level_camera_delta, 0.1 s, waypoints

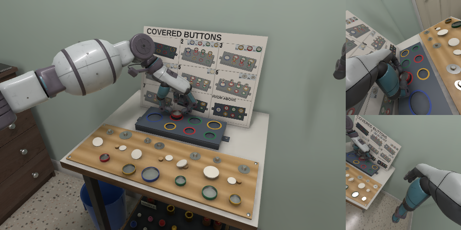R 272 160 306, 0 100 0, 34 0 94, 119, tips 21 -14 152, 30 130 154, 6 130 155. L 13 453 695, 4 100 -1, -99 4 14, 16, tips 24 -32 134, 26 -82 136, 9 -56 79. Camera 486, 0 55 83, 100 1 0

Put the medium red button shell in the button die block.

R500500500 L500502500502500499485t500497499i501505498m500500500
